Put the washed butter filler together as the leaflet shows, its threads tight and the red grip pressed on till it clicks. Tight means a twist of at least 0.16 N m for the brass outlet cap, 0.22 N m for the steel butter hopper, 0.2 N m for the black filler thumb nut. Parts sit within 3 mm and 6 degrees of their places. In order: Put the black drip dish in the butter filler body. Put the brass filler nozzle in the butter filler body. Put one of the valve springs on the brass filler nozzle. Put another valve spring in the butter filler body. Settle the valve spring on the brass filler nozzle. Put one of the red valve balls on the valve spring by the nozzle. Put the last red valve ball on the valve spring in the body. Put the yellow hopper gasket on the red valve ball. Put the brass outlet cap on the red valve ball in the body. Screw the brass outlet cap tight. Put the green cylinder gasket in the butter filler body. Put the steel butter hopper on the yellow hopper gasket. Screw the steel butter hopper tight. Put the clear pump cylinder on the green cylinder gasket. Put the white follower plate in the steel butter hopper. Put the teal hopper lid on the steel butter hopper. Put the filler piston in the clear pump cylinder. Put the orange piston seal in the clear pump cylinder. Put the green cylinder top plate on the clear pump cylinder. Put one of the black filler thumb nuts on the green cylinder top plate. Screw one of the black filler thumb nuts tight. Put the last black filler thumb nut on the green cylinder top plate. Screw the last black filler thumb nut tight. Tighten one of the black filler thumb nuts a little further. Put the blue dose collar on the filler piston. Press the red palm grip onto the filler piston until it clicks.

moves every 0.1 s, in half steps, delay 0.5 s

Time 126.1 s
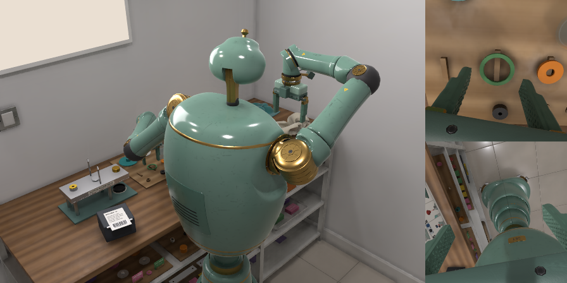C529 R563675601500600500568500427110e604619541 L417773684499600499584501554061e417713613

L500524500
L500530500
L500526500
L500520500
L500512500
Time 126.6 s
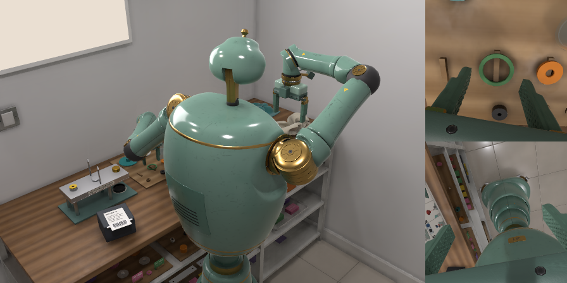C529 R563675601500600500568500427110e604619541 L417774684499600500585501553061e418714613

L500506500
hold
hold
hold
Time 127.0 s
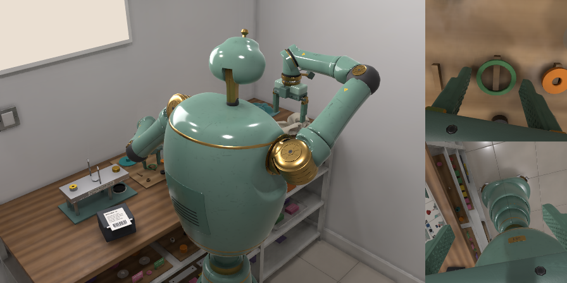C529 R563675601500600500568500427110e604619541 L417780684499600500585501553061e419715613

L499500498500500500468
hold
hold
L500498500
L498490496
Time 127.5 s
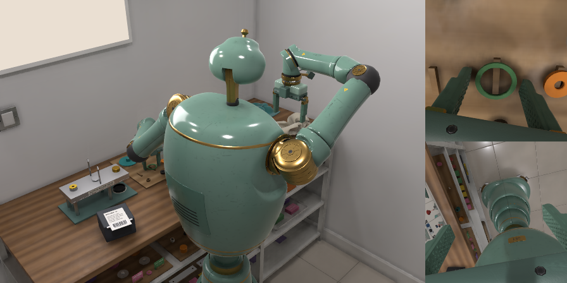C529 R563675601500600500568500427110e604619541 L417781685499600500585501553061e420715613

L493476490500498500500
L481460478500496500500
L468446463500496500500
L455434447500496500500
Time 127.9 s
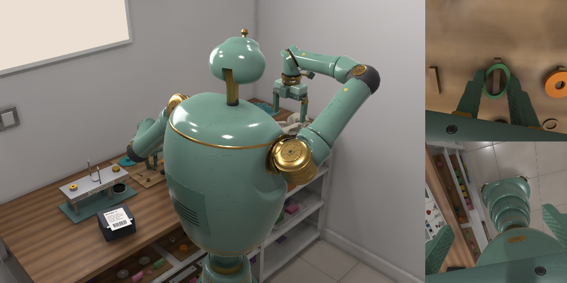C529 R563675601500600500568500427110e604619541 L417781684499600500585501553029e420715613

L445426436498494501500e460474440
L440422428497492499500
L437422425499492498500
L432430421500492500500
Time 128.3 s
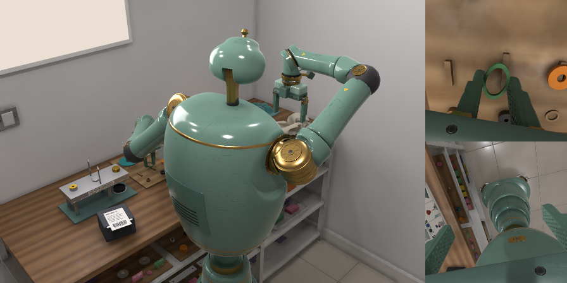C529 R563675601500600500568500427110e604619541 L413773680499600500584501555029e415713608

L426442415498492501500e475466425
L424456409497492499500e487474425
L422472406497494499500e503494430
L419490405498494501500e519516439
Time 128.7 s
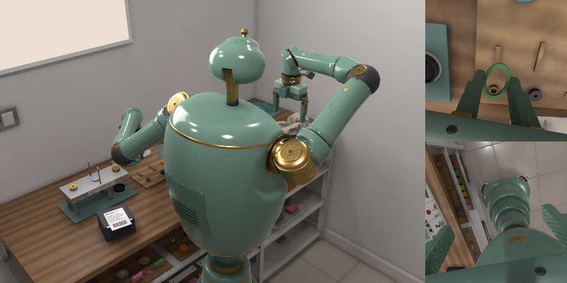C529 R563675601500600500568500427110e604619541 L401757666499600500581501559029e407706594

L422508406500492500500e524522448
L429518416500492500500e522516456
L440520428498494501500e518512470
L455522447
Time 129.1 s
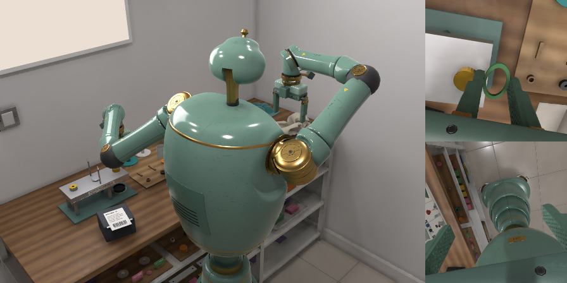C529 R563675601500600500568500427110e604619541 L388747650499600500578501563029e404702582

L474524469
L487520484
hold
hold
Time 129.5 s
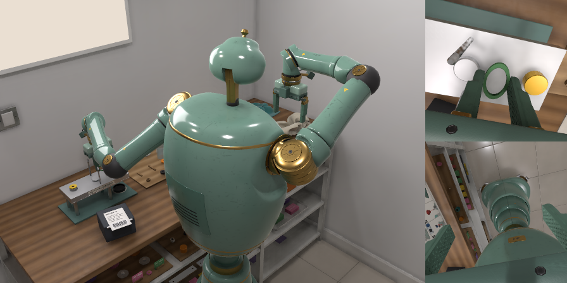C529 R563675601500600500568500427110e604619541 L371749629499600500574501567029e409705569

hold
L502502499
L504504498
hold
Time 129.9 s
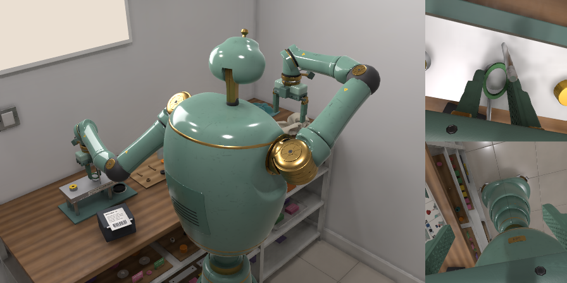C529 R563675601500600500568500427110e604619541 L367753625499600499574501567029e410707568

L502502499
L500502500
L500504500
hold
hold
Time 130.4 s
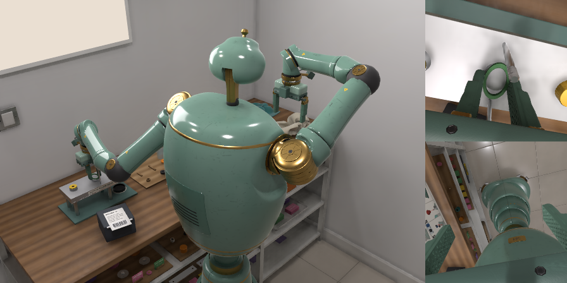C529 R563675601500600500568500427110e604619541 L367753625499600499574502567029e411707568

hold
L500500500500500500514
hold
hold
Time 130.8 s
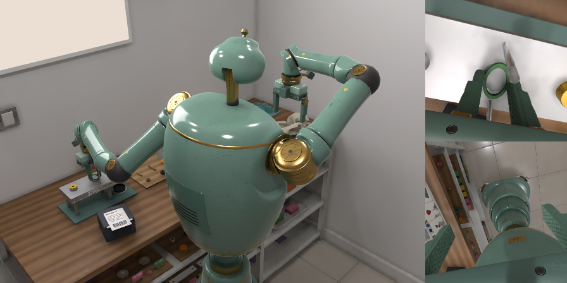C529 R563675601500600500568500427110e604619541 L367754625499600499574502567029e411708568

hold
hold
L500504500
L500506500
L500508500
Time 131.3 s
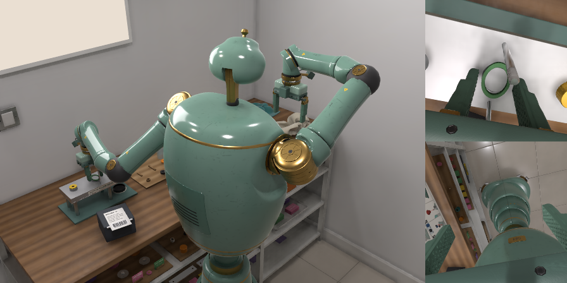C529 R563675601500600500568500427110e604619541 L367754625499600499574502567043e411708568

L500508500
L500510500
L500506500
hold
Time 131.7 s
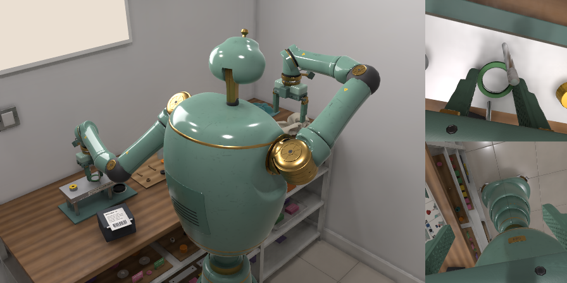C529 R563675601500600500568500427110e604619541 L367754625499600499574502567044e411708568

hold
L499500498500500500540
L499500498500500500540
L500500500500500500540
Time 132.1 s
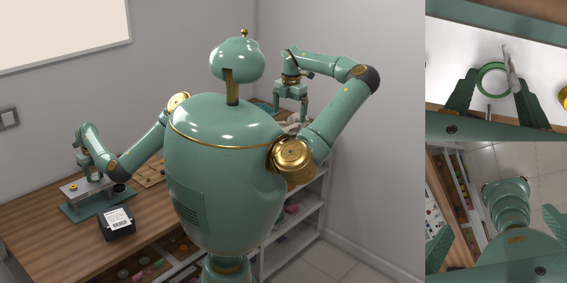C529 R563675601500600500568500427110e604619541 L367756625499600499574502567046e412709568

L502500499500500500515
hold
hold
L499490503
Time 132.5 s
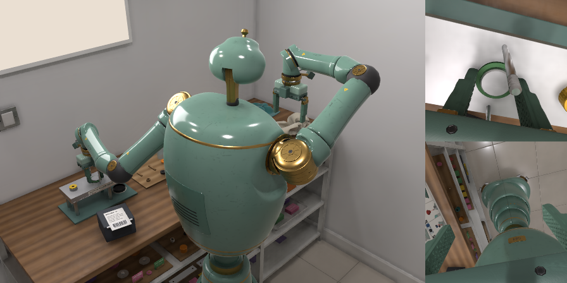C529 R563675601500600500568500427110e604619541 L367756625499600499574501567057e412709568

L498476508
L494462522e481482515
L489452542
L482444564
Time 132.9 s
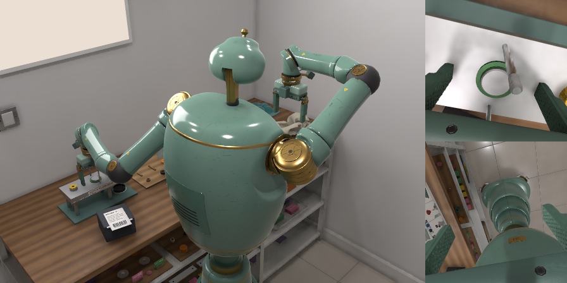C529 R563675601500600500568500427110e604619541 L368756625499600499574502567102e412709568

L479436582
L480432593e461448583
L483432598e471452593
L492438602e486464603
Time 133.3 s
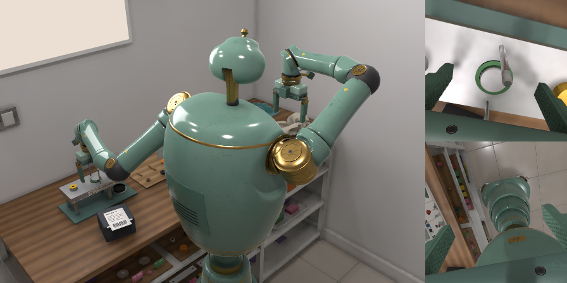C529 R563675601500600500568500427110e604619541 L367751628499600499574501567102e408705571

L505446606e496468607
L522456608e503466598
L537466610e510466595
L548476606e517472586
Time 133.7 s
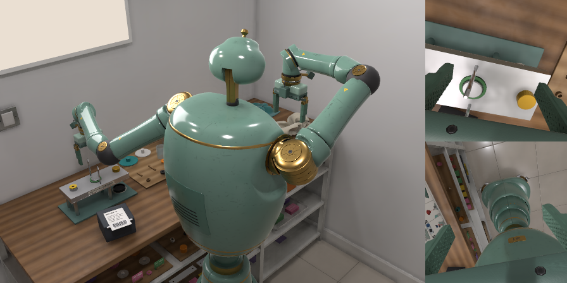C529 R562675601500600500568500427110e604619541 L363739643499600499574502567102e401696583

L559484600
L559492588
L552496572
L540498553
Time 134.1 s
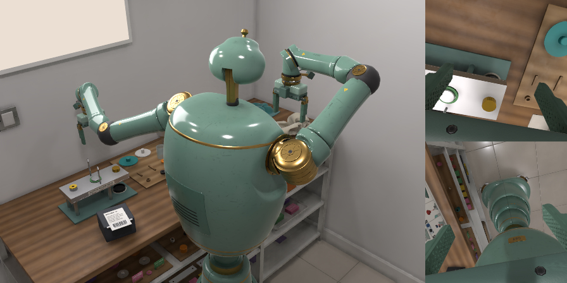C529 R563675601500600500568500427110e604619541 L364727669499600499574502568102e399686610

L529498537
L516498521
L507500508
hold
